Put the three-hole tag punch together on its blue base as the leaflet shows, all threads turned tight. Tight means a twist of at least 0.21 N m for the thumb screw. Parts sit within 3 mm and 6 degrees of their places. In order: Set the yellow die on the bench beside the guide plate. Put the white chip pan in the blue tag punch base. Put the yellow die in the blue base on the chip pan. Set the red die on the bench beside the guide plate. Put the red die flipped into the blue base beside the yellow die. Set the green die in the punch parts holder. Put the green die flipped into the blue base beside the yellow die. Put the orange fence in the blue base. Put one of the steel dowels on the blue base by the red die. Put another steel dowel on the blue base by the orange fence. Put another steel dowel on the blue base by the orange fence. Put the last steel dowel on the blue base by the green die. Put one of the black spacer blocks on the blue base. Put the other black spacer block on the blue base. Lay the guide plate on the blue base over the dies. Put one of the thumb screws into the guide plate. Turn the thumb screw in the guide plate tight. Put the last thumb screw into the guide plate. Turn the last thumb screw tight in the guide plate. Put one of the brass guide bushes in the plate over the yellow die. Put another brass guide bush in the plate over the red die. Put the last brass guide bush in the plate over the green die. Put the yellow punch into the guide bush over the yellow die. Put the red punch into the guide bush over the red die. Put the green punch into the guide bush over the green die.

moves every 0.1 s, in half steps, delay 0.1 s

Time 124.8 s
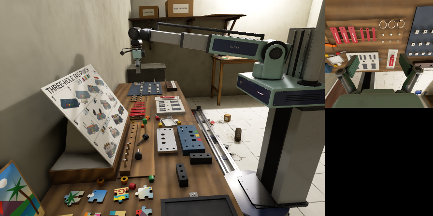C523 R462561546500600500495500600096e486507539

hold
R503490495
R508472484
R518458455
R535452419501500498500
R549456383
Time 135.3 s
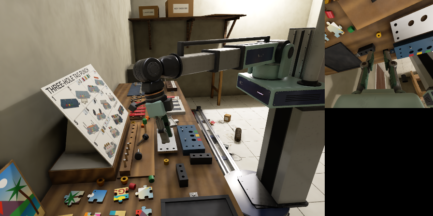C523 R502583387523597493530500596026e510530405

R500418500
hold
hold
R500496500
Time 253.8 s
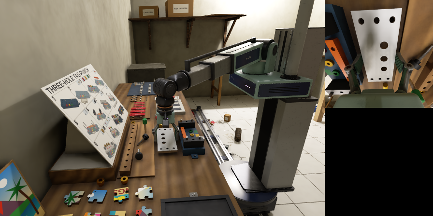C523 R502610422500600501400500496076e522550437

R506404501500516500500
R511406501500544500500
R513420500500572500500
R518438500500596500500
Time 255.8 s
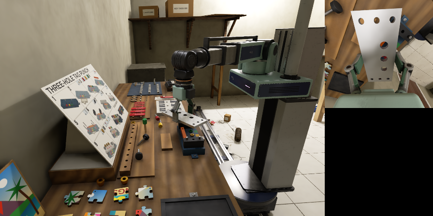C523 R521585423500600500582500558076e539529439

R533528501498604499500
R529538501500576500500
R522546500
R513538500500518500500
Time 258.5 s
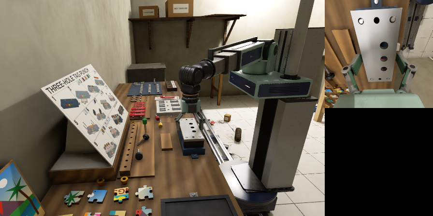C523 R527599424500600499600500504084e545541441

R500482500
R498464499
R488444492
R473432482501500503460
R443430462505500512460
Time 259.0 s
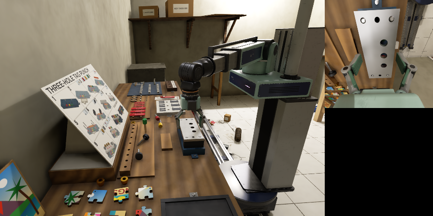C523 R527595423500600499600500504084e545537441

R415438443507500522460
R391452428509500531460
R380466423510502537471
R376480418512502542500
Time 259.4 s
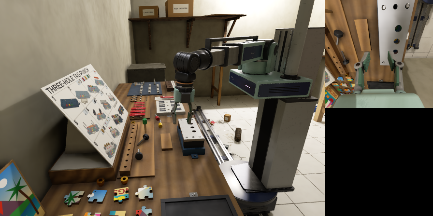C523 R516585416491600502600508504043e539529432

R376496418512502542500
R377518419512504542500
R382538424510504541500
R400564433509504536500
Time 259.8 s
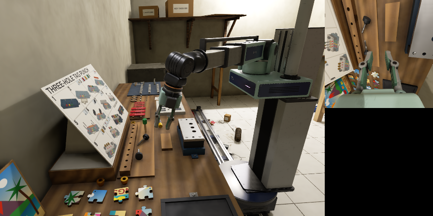C523 R496584403470595508595530504032e531530416

R418586445506502528500
R447588464
R470576480
R488550492
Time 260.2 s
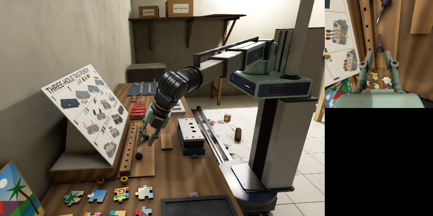C523 R482595394455588513589545504032e525543405

hold
hold
hold
hold
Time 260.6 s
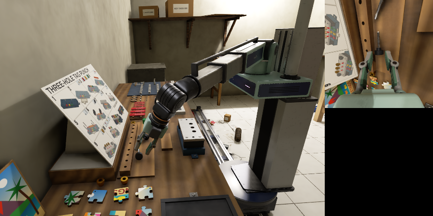C523 R481601393454588513589546504032e524548403

R499502497500504500500
R497506492500506500500
R495512493502506501500
R492516494
R490518497500502500500
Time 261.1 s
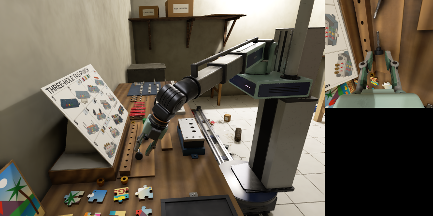C523 R480602392454588514589546502032e523549402

R489520499
R491518500
R493514501
hold
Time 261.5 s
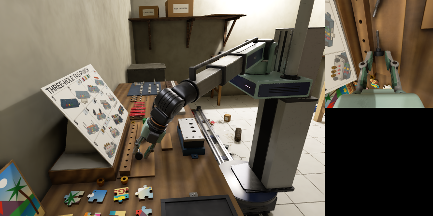C523 R479605392454588514589546501032e522552401

hold
hold
R500502500500500500485
hold
hold
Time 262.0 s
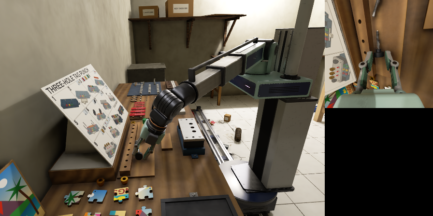C523 R478606392454588514589546501032e521553402

R500500500
hold
hold
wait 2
R500482500498496499500
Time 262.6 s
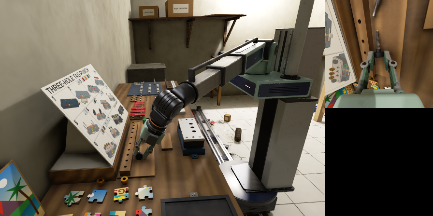C523 R478606392454588514589546501025e521553402

R504462500493490496500
R514436503480474492500
R529418506465458484500
R546414512454444476500
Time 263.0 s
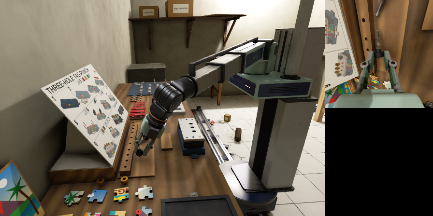C523 R479600392456590506590544505025e521548404

R560420515448436469500
R571430519444434465500
R578438520442432459500
R583448522442432455500
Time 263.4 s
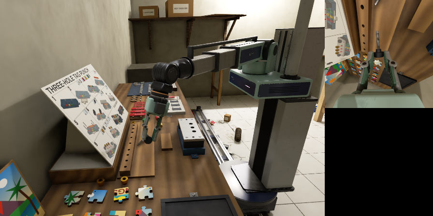C523 R488588394476592470591532525025e522536425

R587454524442432450500
R590460526447436446500
R594464528449438442500
R595470530452440440500
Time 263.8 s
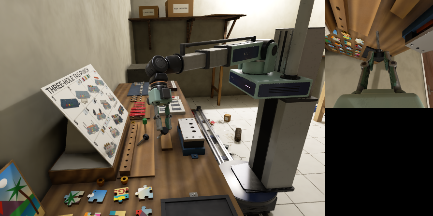C523 R502581398515580442585520549025e516534443

R597478534456442437500
R596486536463446436500
R592496536468452439500
R571508528478462451500
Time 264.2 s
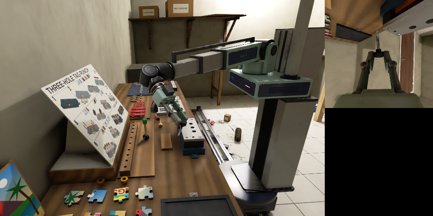C523 R517578403556554437571507570025e508543451

R548518520485474463500
R524518510493484478500
hold
R504506502
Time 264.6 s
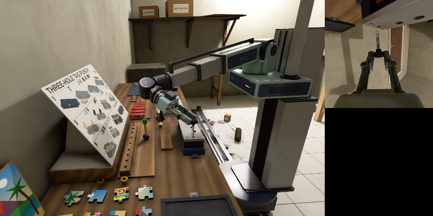C523 R525580406573536442562501579025e505554451

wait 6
R501500498
hold
hold
R500506500
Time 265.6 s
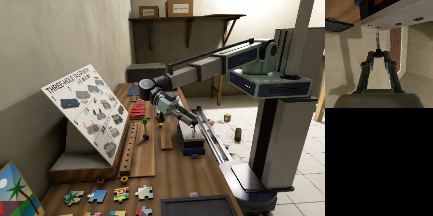C523 R525580406574536443561500579025e504556451

R499510502498500499500
R499512502
R499510502
R500508500
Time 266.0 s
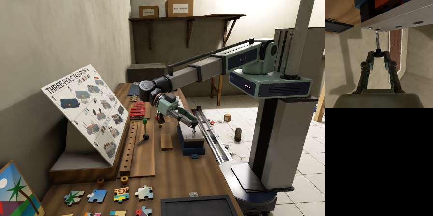C523 R525581406574535443561500579025e504557451

R500506500
hold
hold
R500500500
R500498500
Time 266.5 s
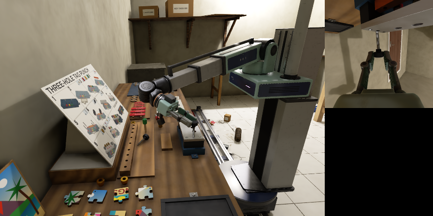C523 R525582407574534443561501579025e504558451

R498496499504500497500
R498496499503500495500
R498498499503500495500
R500502500
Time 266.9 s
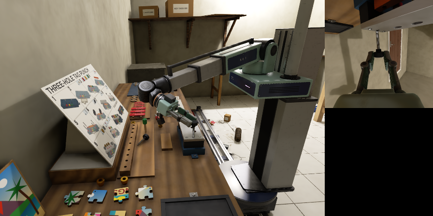C523 R525581406575534443561499579025e504557451

R500506500
R500506500501500498500
R500506500
hold
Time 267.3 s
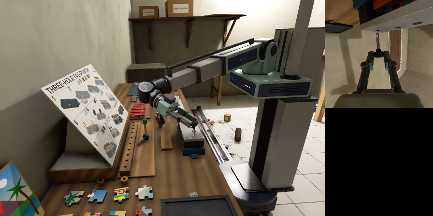C523 R525582407575533443561498579025e504558451

hold
R500500500
R500496500
R501496498
R501496498503500499500
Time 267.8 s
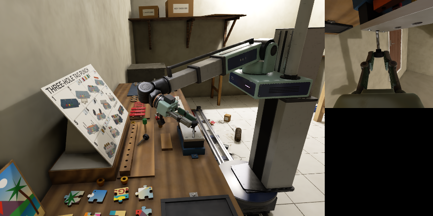C523 R525582406575534443561497579025e503558451

R501500498
R500504500
R500506500
R500506500
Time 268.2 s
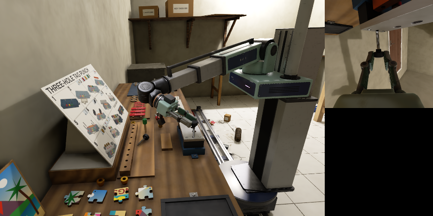C523 R525582406576534444561496579025e503558450

R500506500
hold
hold
R500502500
R500498500
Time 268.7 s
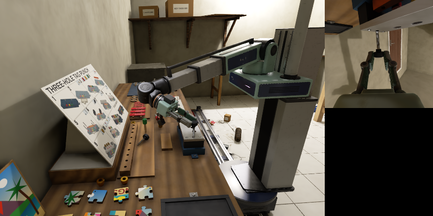C523 R525582406576533443561497579025e503559450

R500496500500500500500
R500496500498498499500
R500498500
R500502500
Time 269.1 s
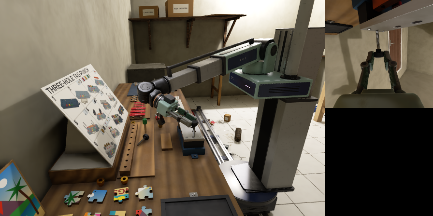C523 R525581406576533444560497580025e503558450

R500506500
R500508500
hold
hold
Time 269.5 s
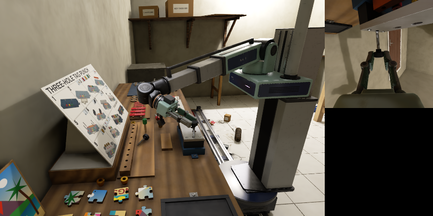C523 R525582406576532444560497580025e503559450

R500500500
R500496500
R501496498504500502500
R503496499
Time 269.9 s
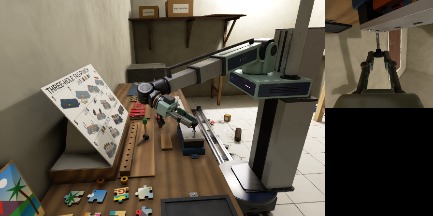C523 R525582406576532444560497580025e503559450

R503500499
R502504501
R500506500
R500506500
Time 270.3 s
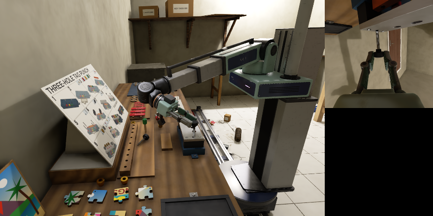C523 R525582406576533444560496580025e503558450

R500506500
R500506500502500501500
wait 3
R500502500
R500498500
R498496499
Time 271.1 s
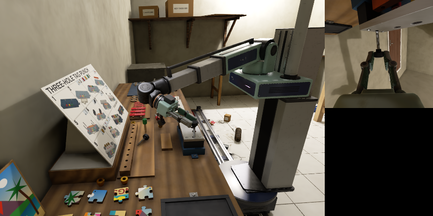C523 R525582406576533444560496580025e503559450

R498496499501500503500
R498498499
R500502500
R500506500
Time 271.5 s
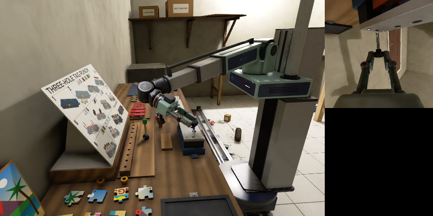C523 R525581406576534444560496580025e503558450

R500508500
hold
hold
R500502500
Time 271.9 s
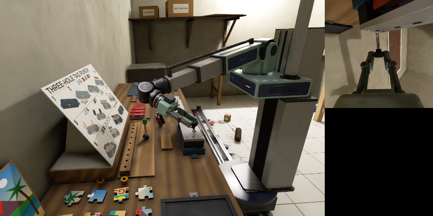C523 R525582406576534444560497580025e503558450

R500498500
R500496500501500498500
R500496500500500496500
R500498500
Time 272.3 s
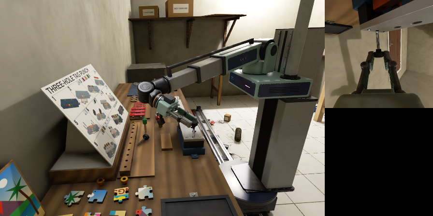C523 R525582406576534444560496580025e503558450

R500504500
R500506500
R500508500
hold
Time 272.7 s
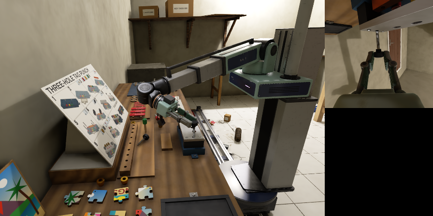C523 R525582406576532444560496580025e503559450

hold
R500500500
R500496500
R501496498501500503500
R501496498498500504500
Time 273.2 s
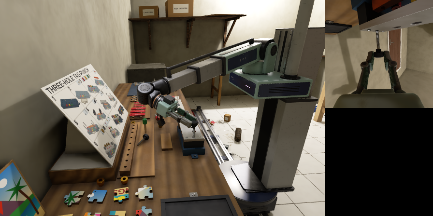C523 R525582406577532444560496580025e503559450

R501500498498500504500
R500504500
R500506500
R500506500
